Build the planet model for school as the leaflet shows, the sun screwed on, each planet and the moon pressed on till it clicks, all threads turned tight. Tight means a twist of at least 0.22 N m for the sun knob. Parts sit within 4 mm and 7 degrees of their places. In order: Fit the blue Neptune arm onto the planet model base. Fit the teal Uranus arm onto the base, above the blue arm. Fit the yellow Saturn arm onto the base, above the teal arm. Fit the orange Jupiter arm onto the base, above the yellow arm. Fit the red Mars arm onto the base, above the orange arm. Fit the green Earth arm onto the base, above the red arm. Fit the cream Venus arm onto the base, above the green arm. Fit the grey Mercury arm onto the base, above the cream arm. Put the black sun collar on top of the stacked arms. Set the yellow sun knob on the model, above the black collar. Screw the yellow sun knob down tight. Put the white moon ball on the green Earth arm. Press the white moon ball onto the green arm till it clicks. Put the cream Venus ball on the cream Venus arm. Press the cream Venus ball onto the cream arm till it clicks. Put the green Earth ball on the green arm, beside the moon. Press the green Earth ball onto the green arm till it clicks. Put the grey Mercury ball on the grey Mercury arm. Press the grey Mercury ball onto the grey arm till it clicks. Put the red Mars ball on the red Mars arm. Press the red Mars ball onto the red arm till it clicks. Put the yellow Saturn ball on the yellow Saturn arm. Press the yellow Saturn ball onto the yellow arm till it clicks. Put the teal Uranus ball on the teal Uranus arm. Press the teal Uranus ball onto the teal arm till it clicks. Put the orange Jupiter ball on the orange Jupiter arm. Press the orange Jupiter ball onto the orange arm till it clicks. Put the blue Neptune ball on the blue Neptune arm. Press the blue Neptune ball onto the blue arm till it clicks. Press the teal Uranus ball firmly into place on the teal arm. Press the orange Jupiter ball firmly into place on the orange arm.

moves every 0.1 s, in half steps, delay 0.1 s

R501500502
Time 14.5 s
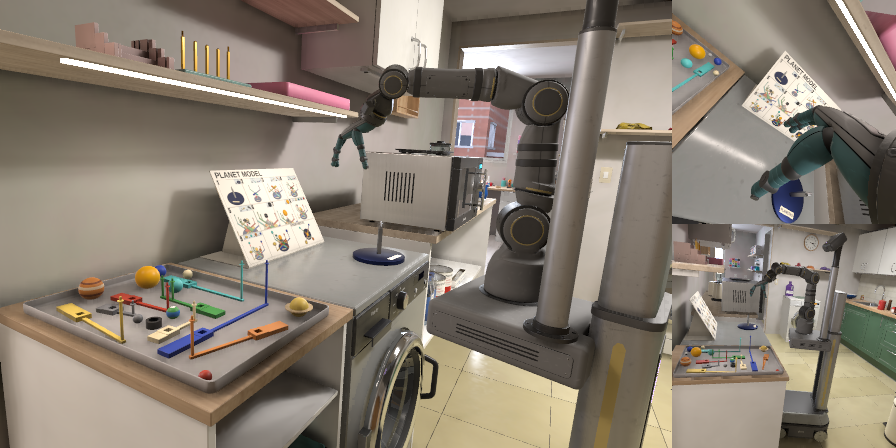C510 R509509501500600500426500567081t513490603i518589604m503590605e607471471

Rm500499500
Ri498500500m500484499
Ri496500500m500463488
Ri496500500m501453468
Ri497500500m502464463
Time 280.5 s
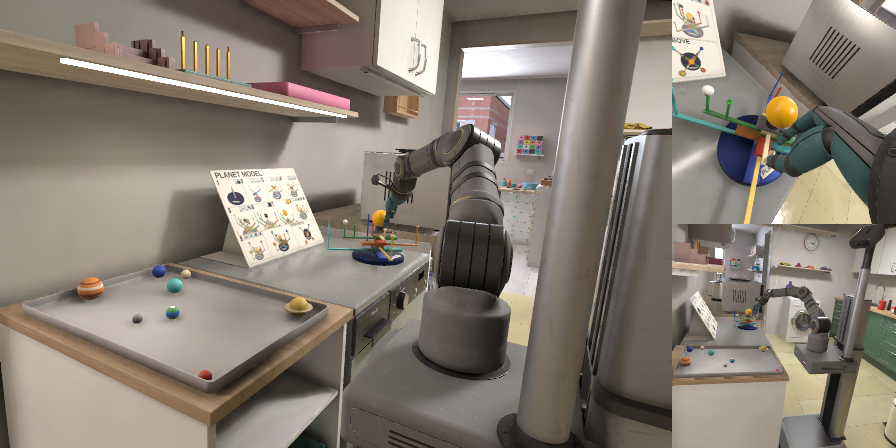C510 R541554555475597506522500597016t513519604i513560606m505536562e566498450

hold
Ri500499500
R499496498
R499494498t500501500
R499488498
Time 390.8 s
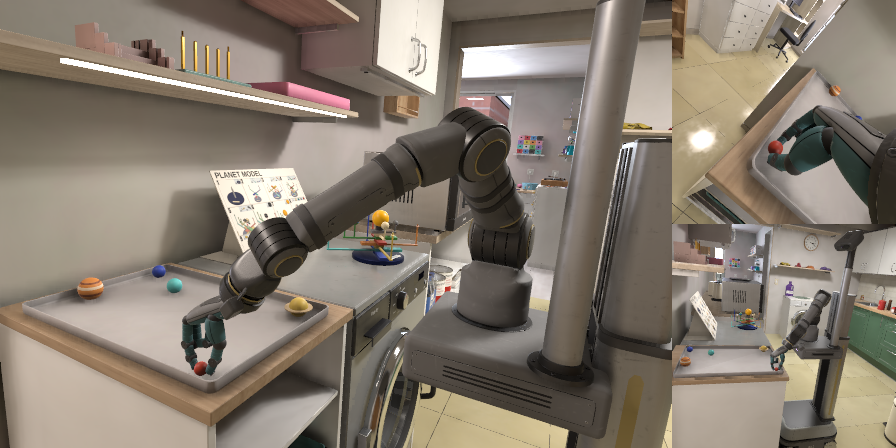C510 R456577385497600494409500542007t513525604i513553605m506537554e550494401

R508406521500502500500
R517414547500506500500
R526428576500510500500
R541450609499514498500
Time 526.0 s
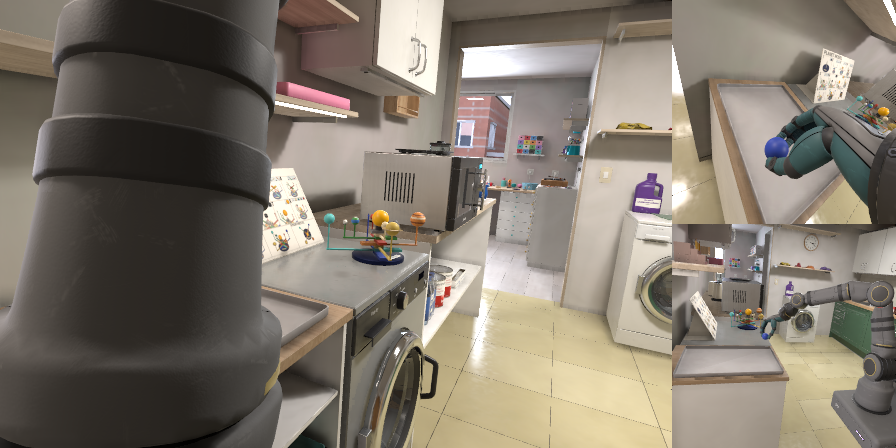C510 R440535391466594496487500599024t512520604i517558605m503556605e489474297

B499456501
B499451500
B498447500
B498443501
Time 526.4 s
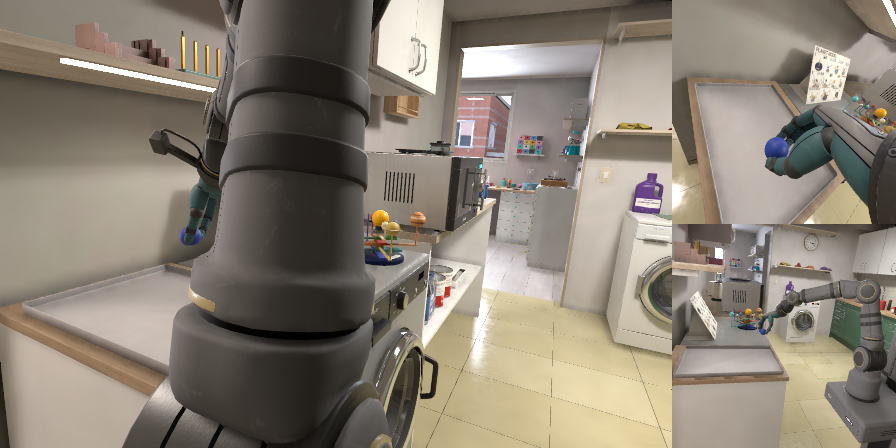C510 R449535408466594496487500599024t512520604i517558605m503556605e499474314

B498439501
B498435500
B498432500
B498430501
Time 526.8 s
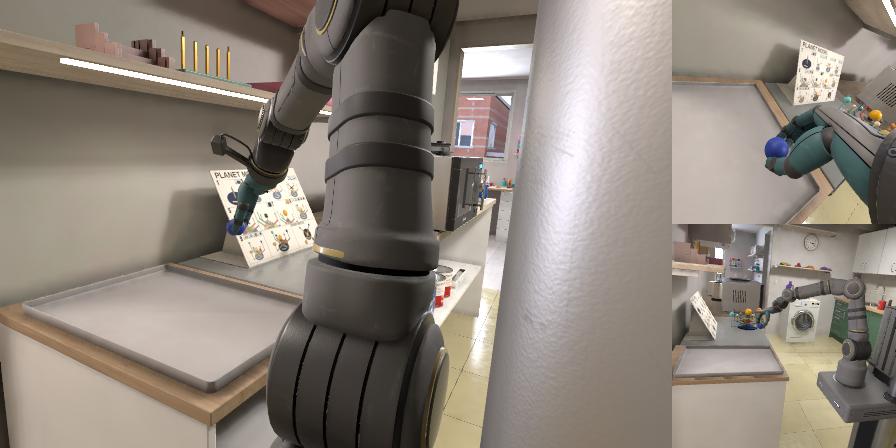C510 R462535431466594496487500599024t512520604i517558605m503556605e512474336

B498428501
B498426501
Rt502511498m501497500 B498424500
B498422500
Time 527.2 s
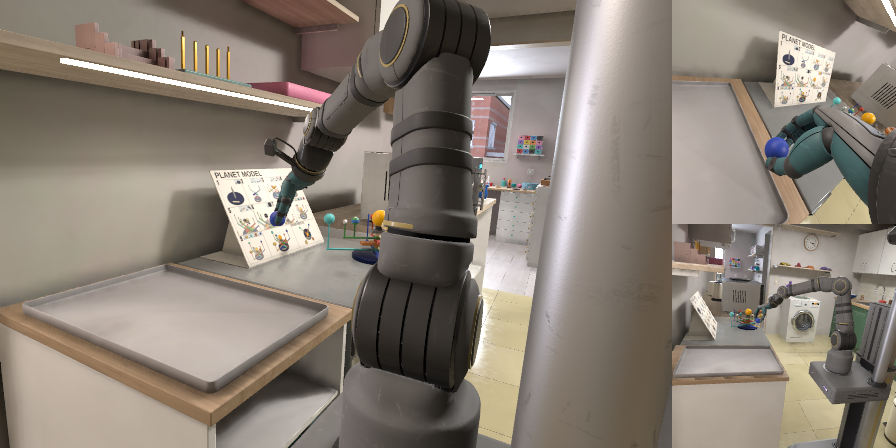C510 R477535457466594496487500599024t513520604i517558605m503556605e527474363

B497421501
B497421501
B498421501
B498421500
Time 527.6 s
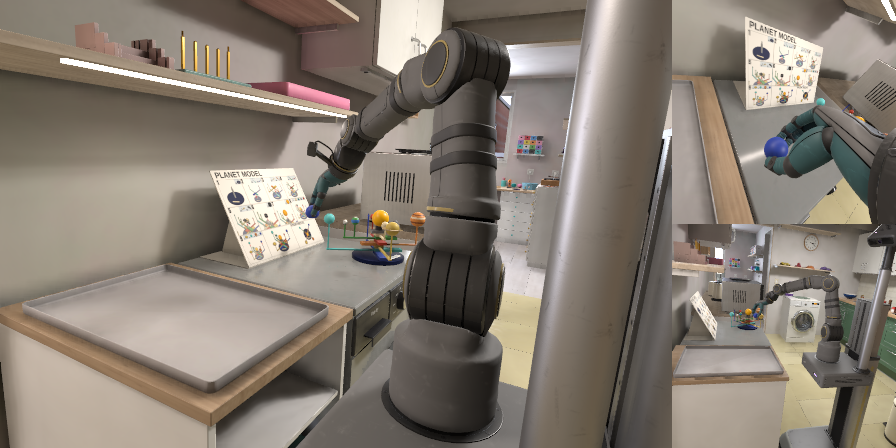C510 R493535485466594496486500599024t513520604i517558605m504556606e543474391

B498422500
B498423501
B498425501
B497427501
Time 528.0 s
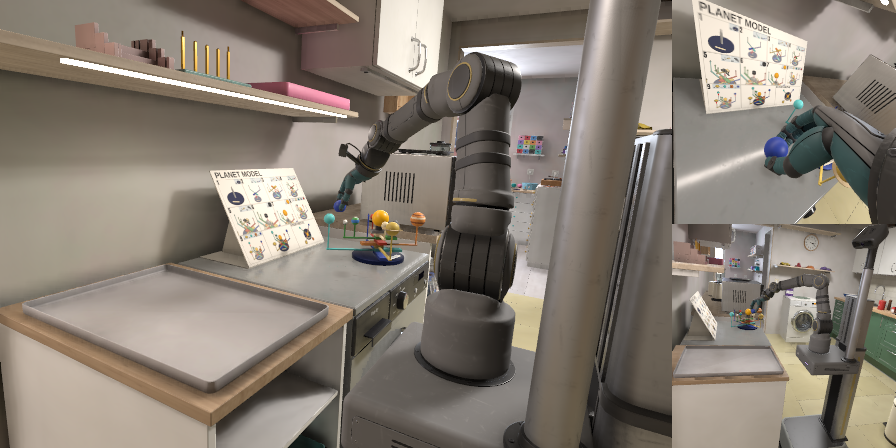C510 R509535513466594496486500599024t513520604i517558605m504556606e559474418

B497429500
B498432500
B499435501
B498438501
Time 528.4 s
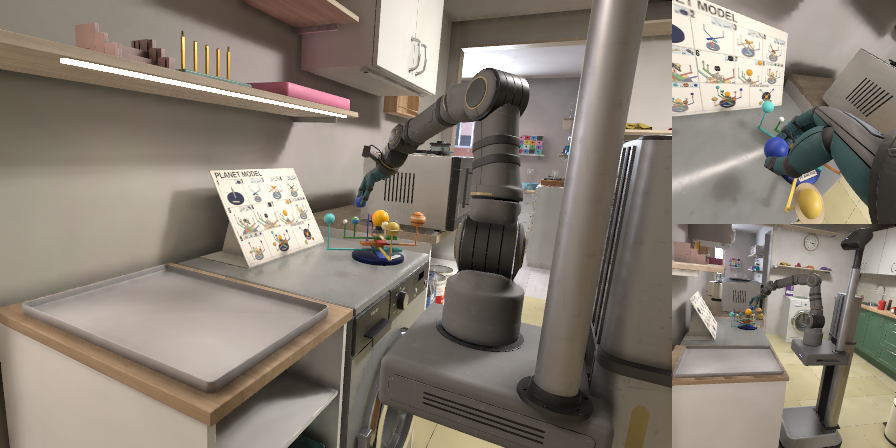C510 R523535537466594495486500599024t513520604i517558605m504556606e573474443

B498441500
B498445500
B499450501
B499454501
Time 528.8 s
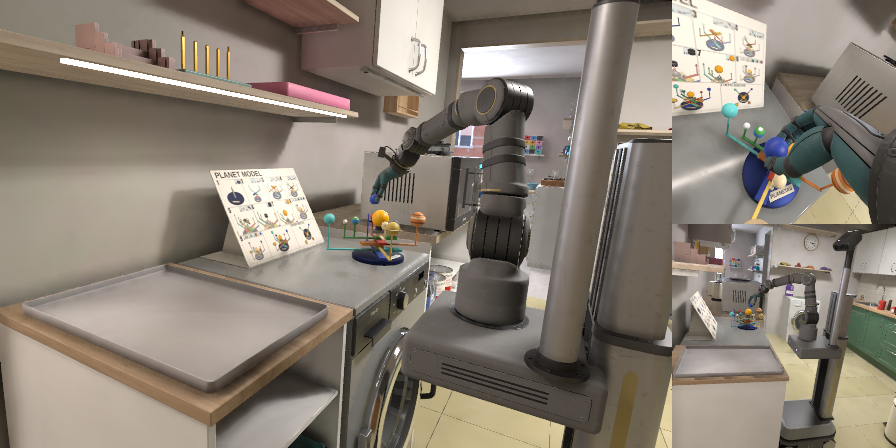C510 R534535557466594495486500599024t513520604i517558605m504556606e584474463

B499459500
Rt500511497 B499464500
B499469500
B499474500
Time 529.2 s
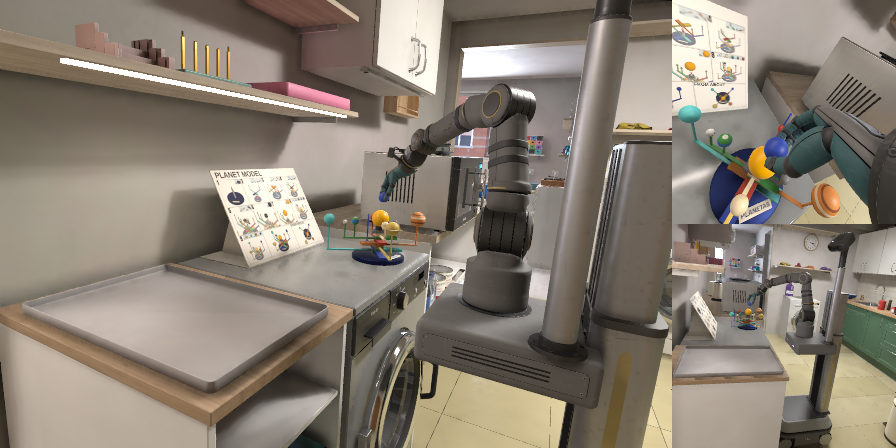C510 R541535571466594495486500599024t513520604i517558605m504556606e592474476

B499479500
B499485500
B500491500
hold
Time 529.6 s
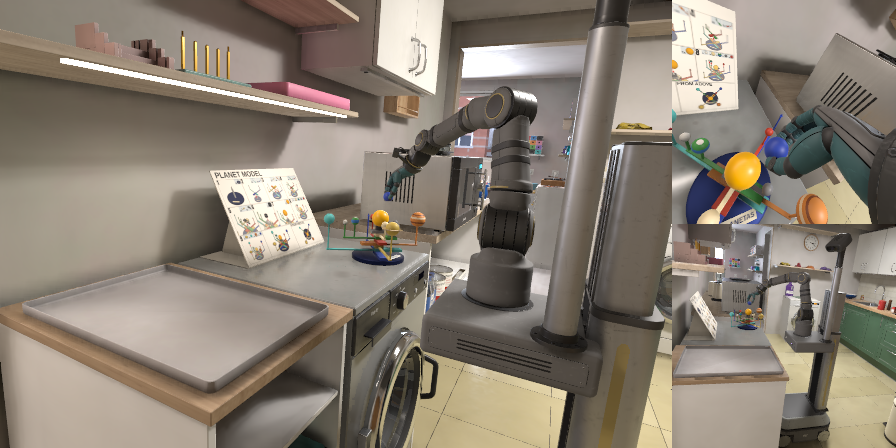C510 R545535577466594495486500599024t513520604i517558605m504556606e595474482

hold
hold
hold
hold
R495502512
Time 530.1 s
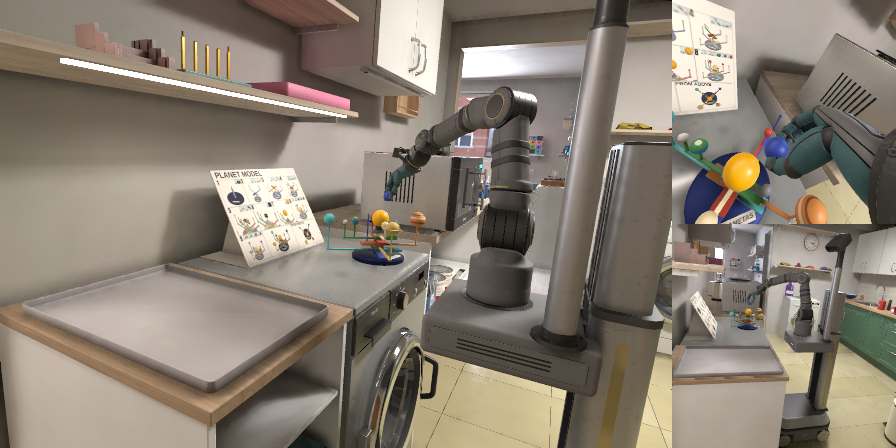C510 R545535577466594495486500599024t513520604i517558605m504556606e595474482

R490506527
R483512554
R475520583
R465528608
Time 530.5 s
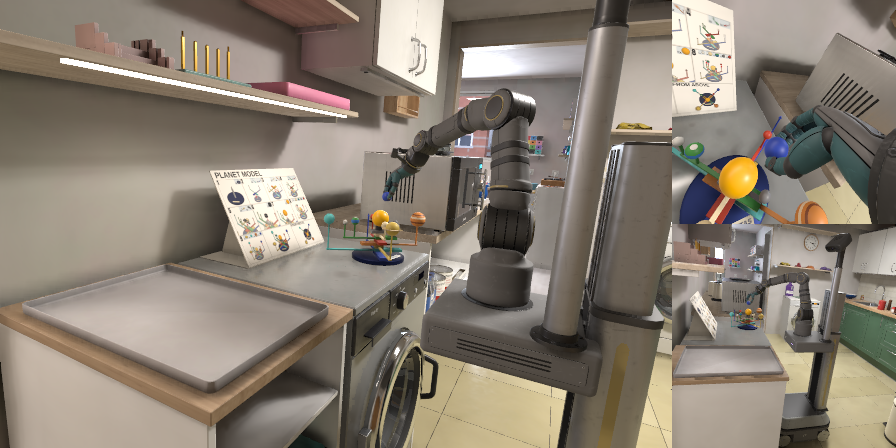C510 R543536581466594495486500599024t513520604i517558605m504556606e596477490

R460534628
R458540634502502500500
R459544632
R464548612
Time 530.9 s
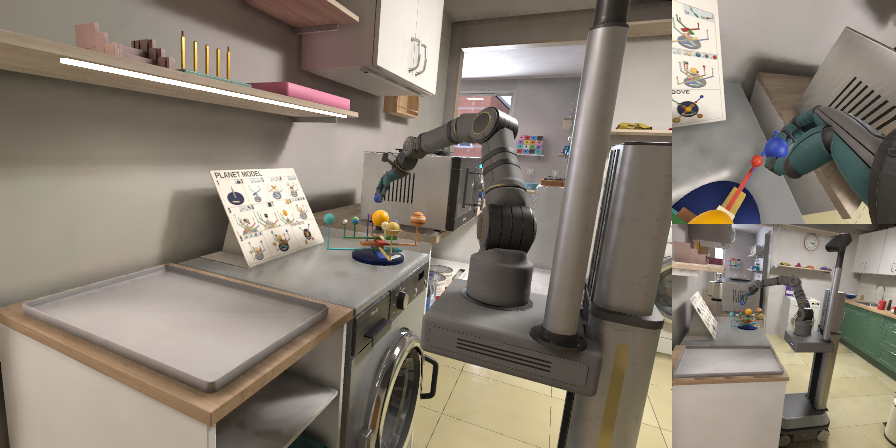C510 R537541601466594495486500599024t513520604i517558605m504556606e592489510

R471548590
R482540558502502501500
R490530533
R496518516
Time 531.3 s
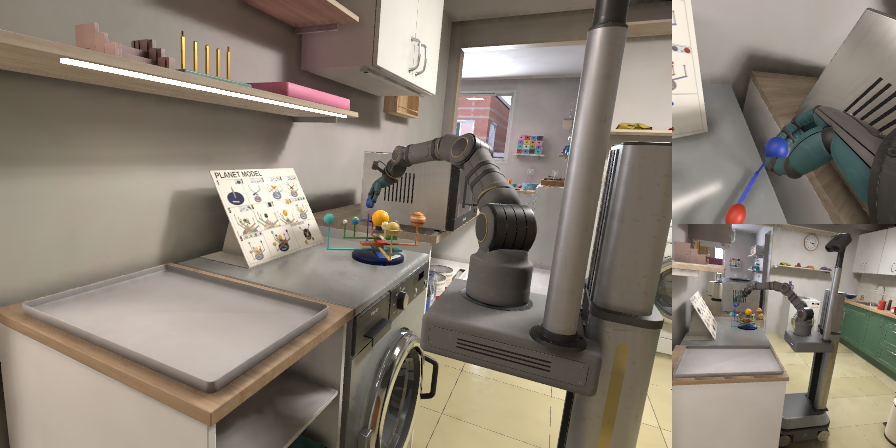C510 R533548614466594495487500599024t513520604i517558605m504556606e587502520

hold
hold
hold
Rt500510498m500496498
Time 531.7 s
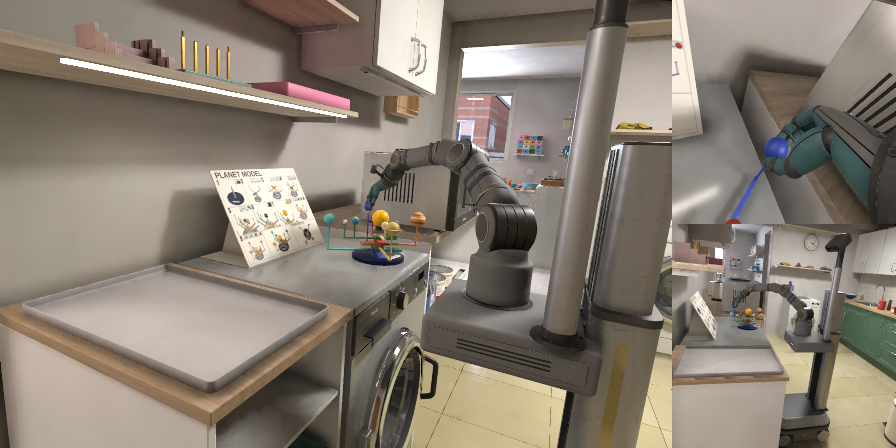C510 R533550616466594496487499599024t513520604i517558605m504556606e587503520

hold
hold
R500502498
R501504498
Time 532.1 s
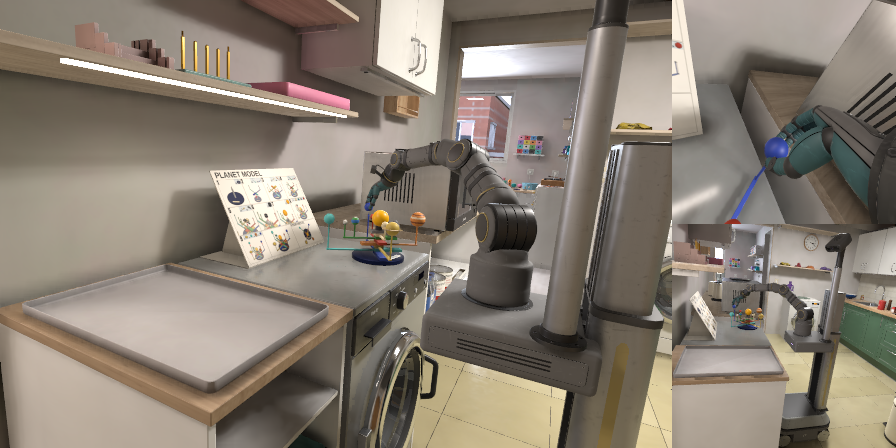C510 R533550616466594496487499599024t513520604i517557605m504555605e587502520

R503508497
R503510497
R501512498
R500514498
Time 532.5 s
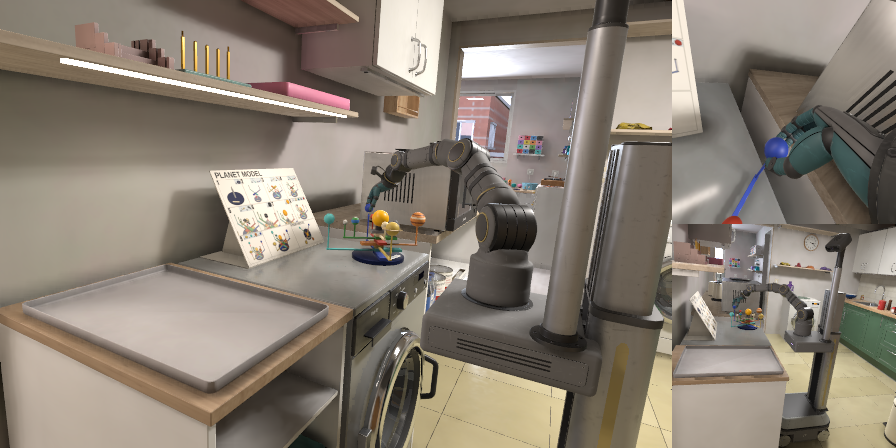C510 R533551615466594496487499599024t513520604i517557605m504555605e587502520

R500514500
R500514500
R500514500
R498498500
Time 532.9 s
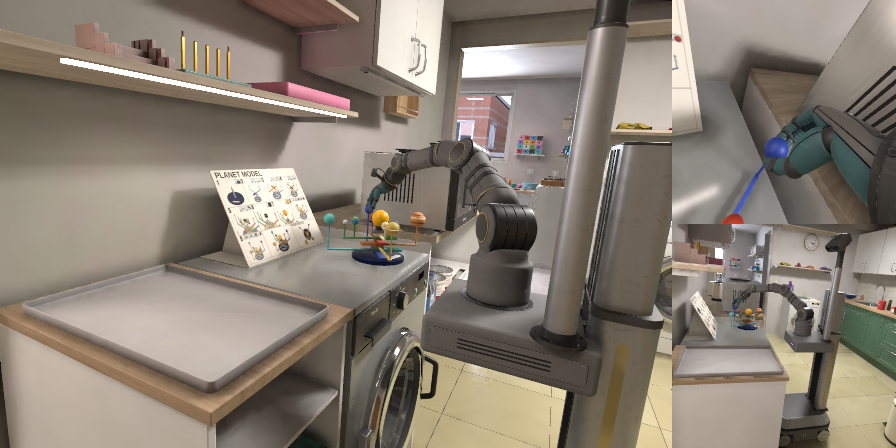C510 R533553615465594496487499599024t513519604i517557605m504555605e587502520

hold
hold
hold
hold
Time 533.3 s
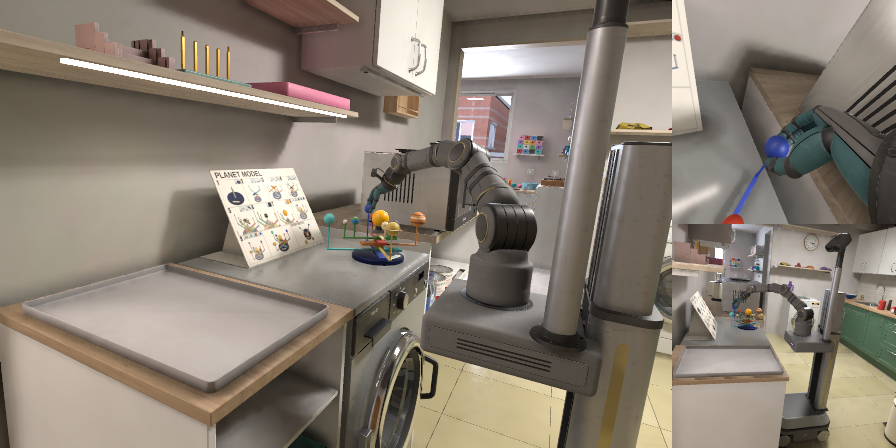C510 R533552615466594496487499599023t512520604i517557605m504554605e587502520

hold
R500498500t502511498i500493499m500499500
R500496500
R500494500
R500490500498500499500
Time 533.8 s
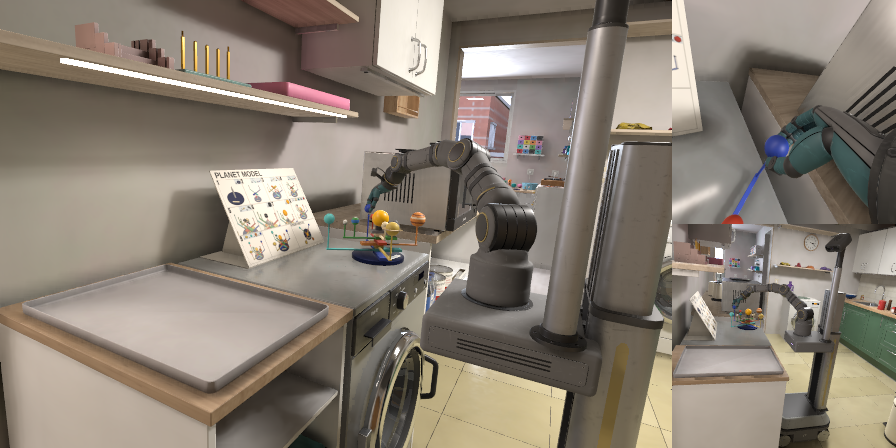C510 R533552615466594496487499599023t513521604i517558606m503555605e587502520

R500490498
hold
R500496500500500500500
R500496500
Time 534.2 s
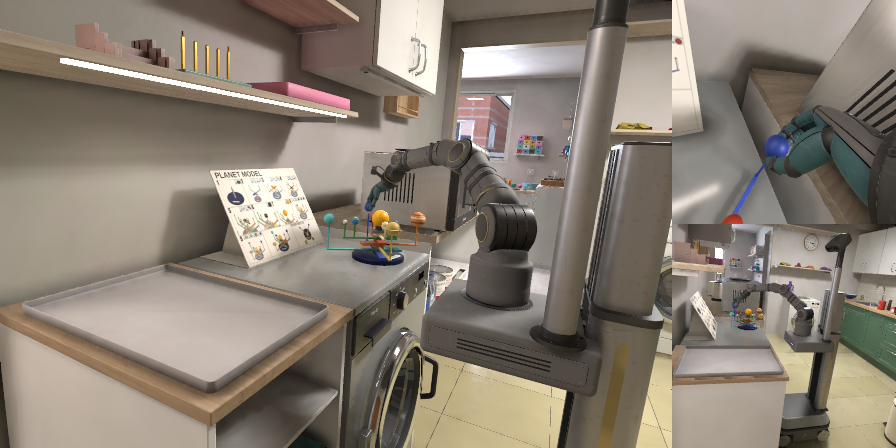C510 R533551615466594495487500599023t513521604i517558606m503555605e587502520

hold
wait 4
R500502500
R500504500
R500510500
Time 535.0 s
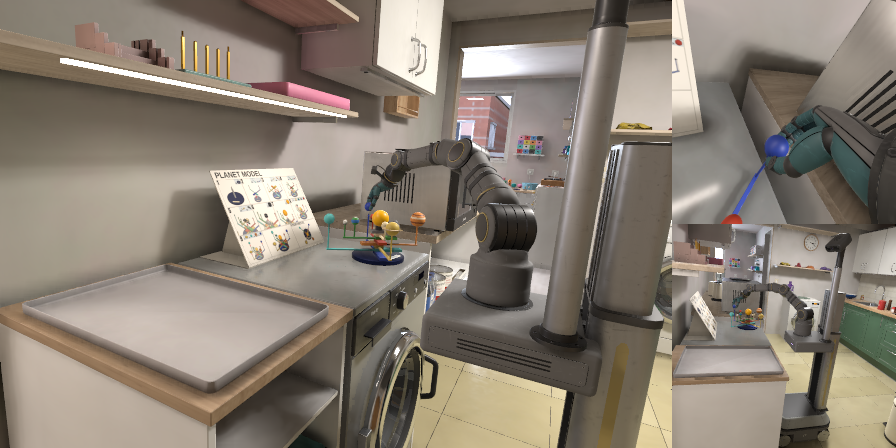C510 R533551615466594495487500599023t513521604i517558606m503555605e587502520

R500512500502500500500
R500514500
R500514500
R500514500
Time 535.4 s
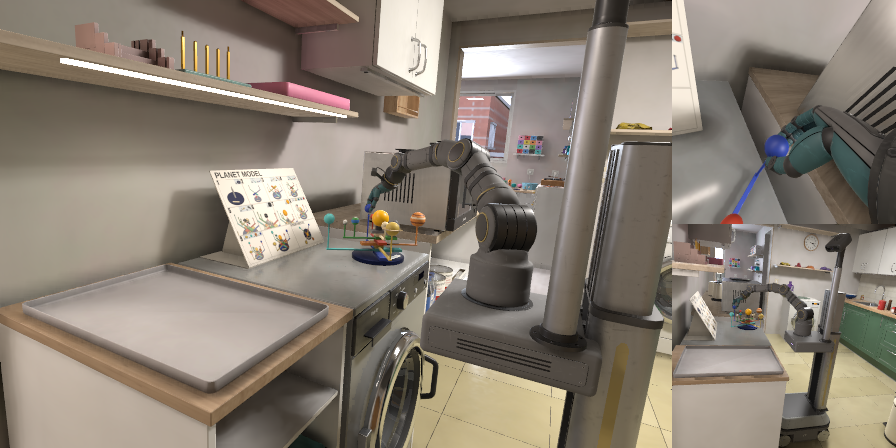C510 R533553615466594496487499599023t513521604i517558606m503555605e587502520

R500514500
hold
R500506500
hold
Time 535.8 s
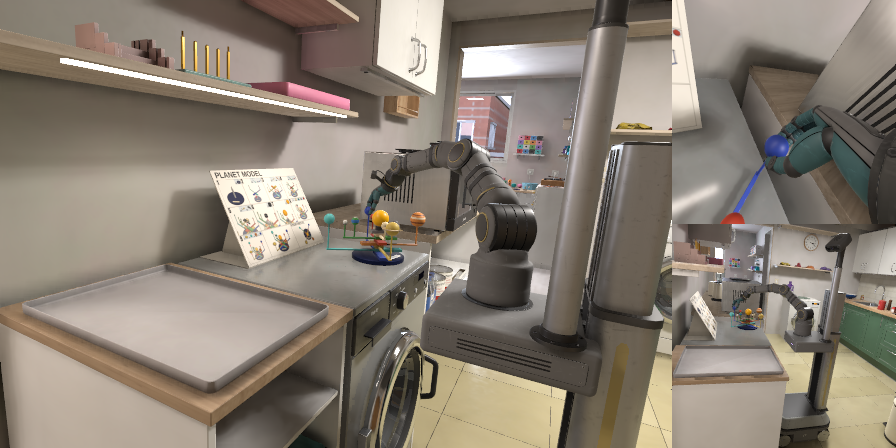C510 R533554615466594496487499599023t513521604i517558606m503555605e587502520

hold
hold
Rt501507498i500494498
Rt500502500i500498500m500499500
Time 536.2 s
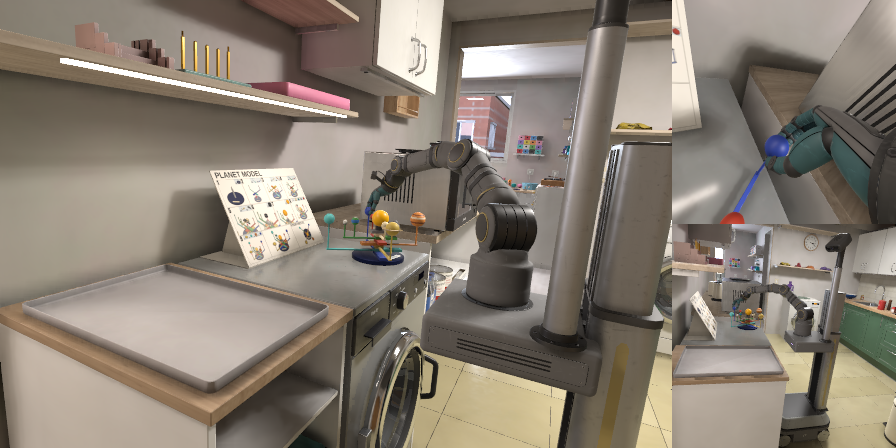C510 R533555615466594496487499599023t513521604i517558606m503555605e587502520

Rt500499500i500501500m500501500
Rt500499500i500502500m500502500
Rt500498500i500502500m500503500
Rt500498500i500502500m500503500
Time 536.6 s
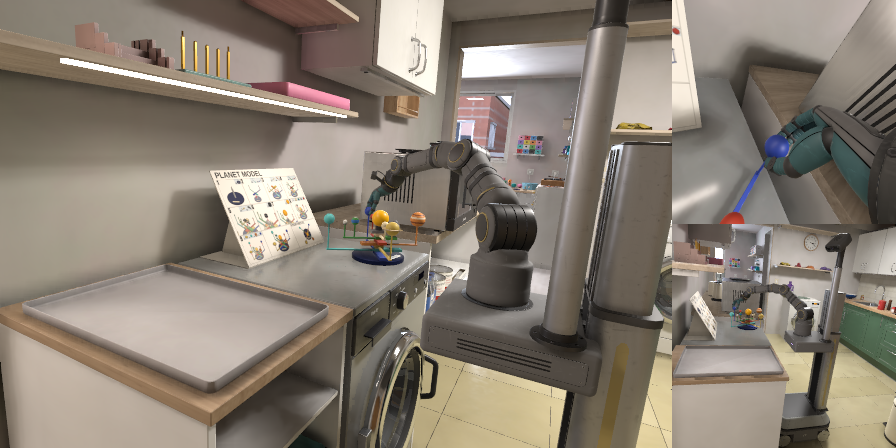C510 R533555615466594496487499599027t513519604i518560606m503556605e587502520

Rt500495500i500505500m500507500
Rt500496500m500507500
Ri500503500
hold
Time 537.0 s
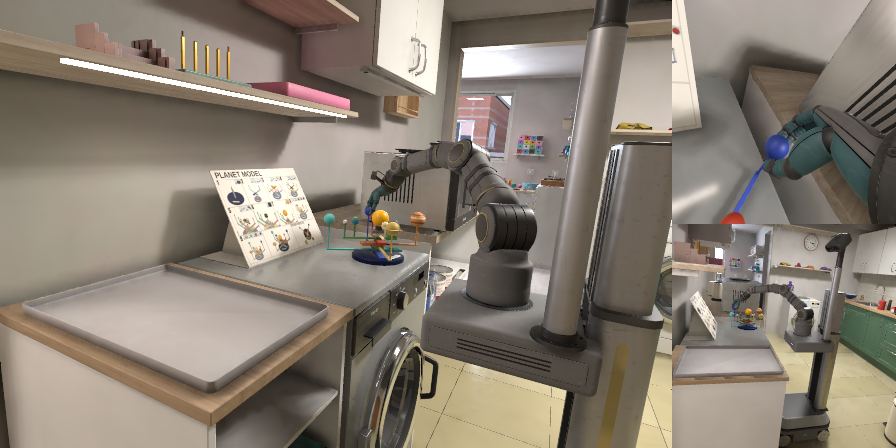C510 R533555615466594496487499599036t513515604i518564606m503563606e587502520

R500498500
R500486500501500496500
R500474500500500492500t500504500i500497500m500497500
R500464500501500487500t500506500i500494500m500494500
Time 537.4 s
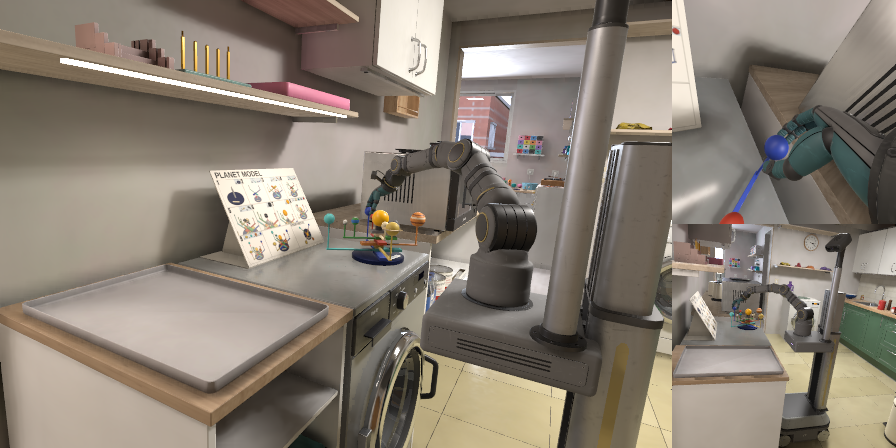C510 R534553615468595496487499599037t513515604i518564606m503564606e587502520

R500462500500500485500i500494500
R498472500502500485500t500505500i500494500m500494500
R496484499502500485500t500504500i500494500m500494500
R494492500502500485500t500504500i500494500m500494500
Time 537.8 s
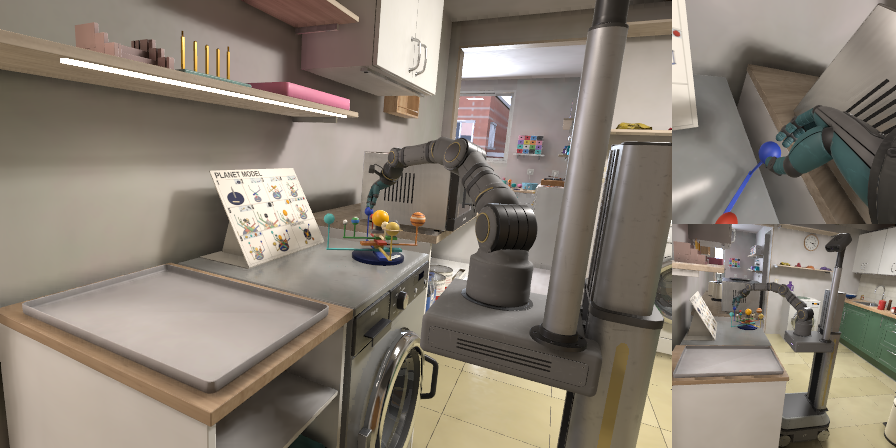C510 R534549615475597497487500599023t513521604i518557606m503557606e584502519

R494496500502500483500t500504500i500494500m500494500
R494498500502500483500t500504500i500494500m500494500
R496500499500500485500t499504500i500495500m500494500
R496500499501500489500t499504500
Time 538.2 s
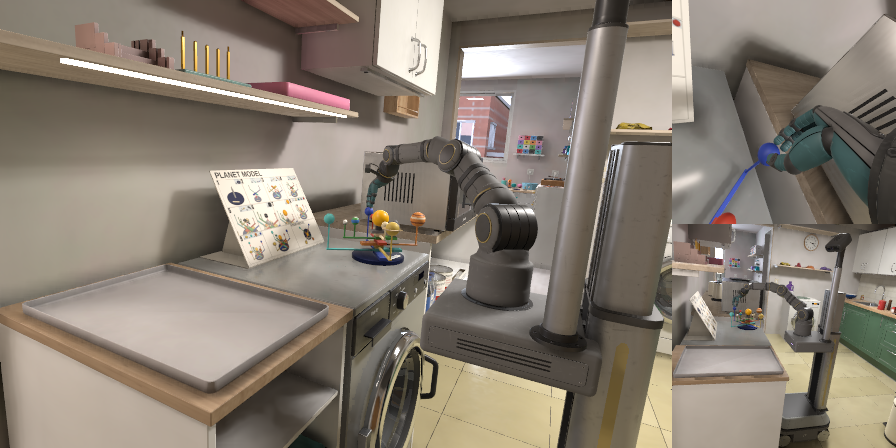C510 R533548615484599498487500599011t513526605i518550606m503550606e580503519

Rt500505500
R498502500t500502499i500497499m500498499
R498506500t501505498i500494498m500497498
R500512500t500502500i500500499m500500499
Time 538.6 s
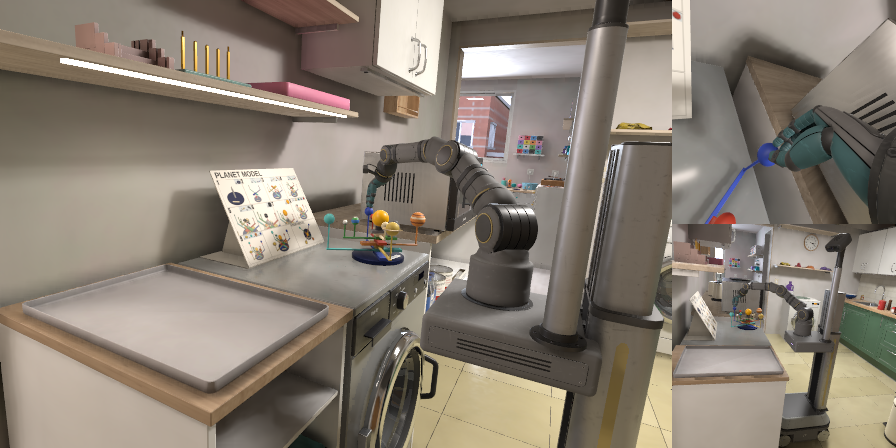C510 R533549615486599498487500599004t513530604i518546605m503547605e579504519

R500516498t500499500i500501500m500499499
R500518498t500503499i500498499m500498499
R498522500t500503499
R498524500
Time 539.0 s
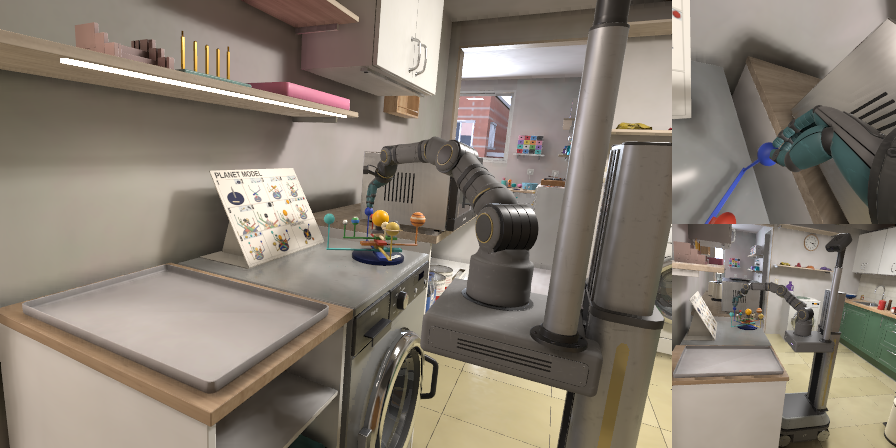C510 R533549615486599499487499599003t513531603i518546605m503548605e579503519

R498526500
Rt500504499
Rt500505499i499496499
Rt500506498i499495498m500497499
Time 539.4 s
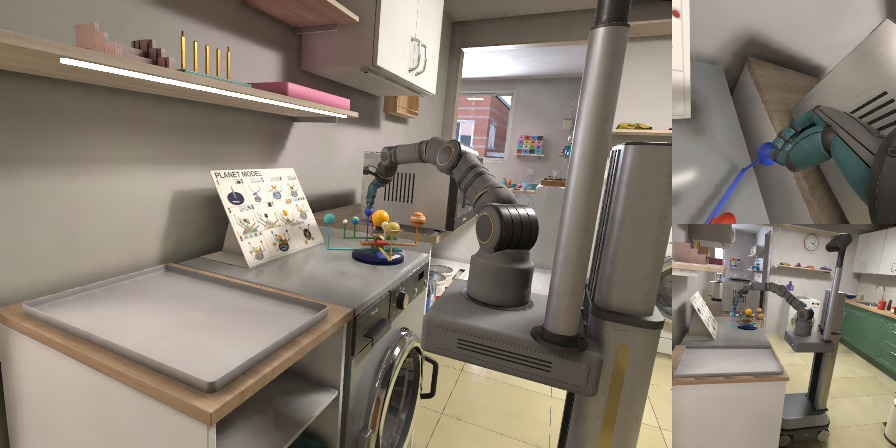C510 R533549615486599500487499599003t513532603i518547605m503548605e579503519

hold
Rt500508498i499494498m501496499
Rt501509497i499493497
Ri499492497
R496520501i500493497
R496508499t499504499i500497499m500499499
R496498501t499498500i500503500m500503500
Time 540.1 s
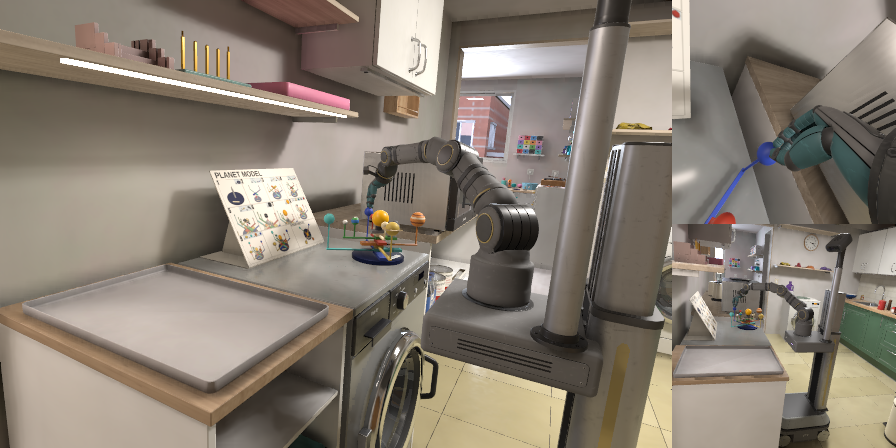C510 R533549615486599499487499599002t514532603i518546604m504547605e579503519

R496486501t498494501i500506501m500505500
R496478499t498492501i500508501m500507501
R494474491500498500500t499488501i500510501m500509501
R484476477500494498500t500495500i500504500m500504500
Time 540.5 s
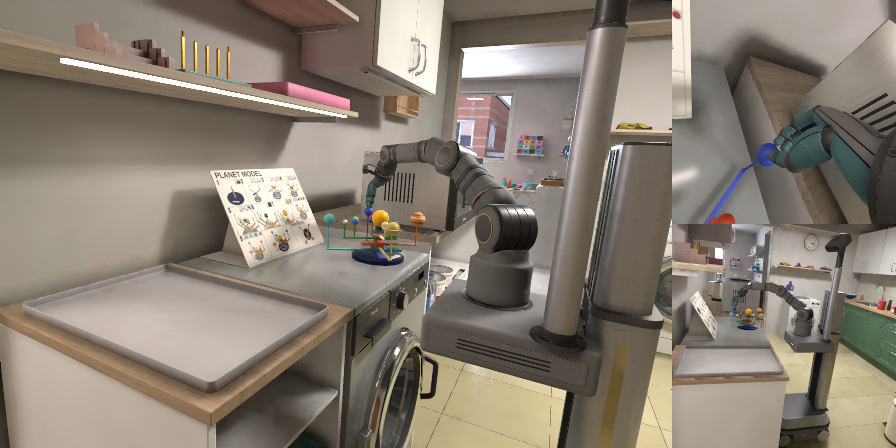C510 R533547615486599498487500599013t513527604i518552605m504553605e579504519

R466478455499488496500t500493500i500507500m500507500
R445480427500482494500t500498500i500502500m500502500
R425482399500474492500t500493500i500507500m500507500
R409486376502468491500t500490500i500509500m500509500
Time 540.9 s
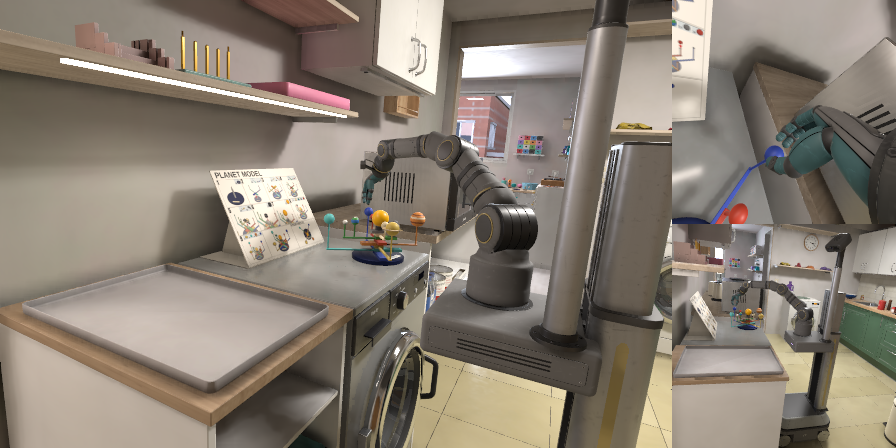C510 R527544608489599498480500598026t512520604i518559605m504559605e578496514

R400488364501466489500i500509500
R396490359501464489500e491450440
R397492361501464489500m500502500
R403498368501466489500
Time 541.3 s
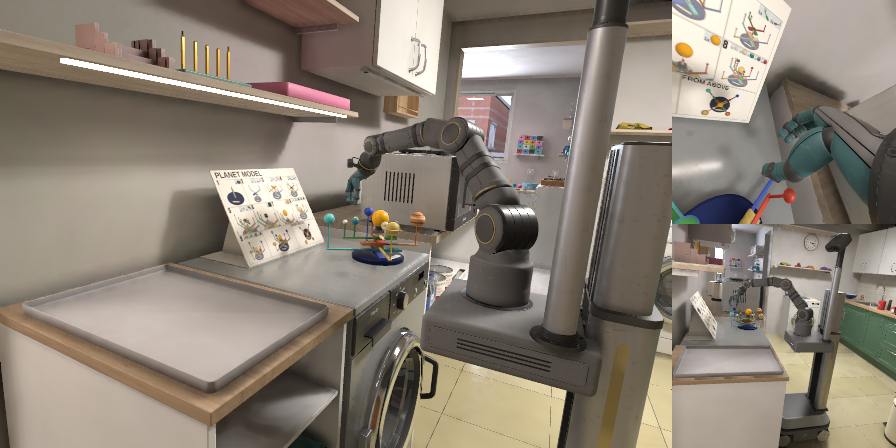C510 R512542587495600497462500593044t512511604i518568605m504567605e577487504

R415504385502470491500
R434512409502478493500
R458514440501484496500
R475514465
